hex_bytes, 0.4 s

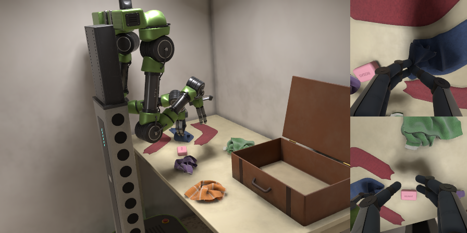R 90 624 1803, 16 98 8, 14 6 -99, 30, tips 0 -24 145, 12 23 146, -12 23 146. L -30 754 1963, -7 99 -13, 43 15 89, 0, tips 0 10 144, 12 -2 146, -12 -2 146. Base. Camera 815, -3 31 95, 100 9 0

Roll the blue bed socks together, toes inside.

800800800800800800C2B8008008008008008008008008008079D47B29877E079DFF3800800800800800800800800800800800800
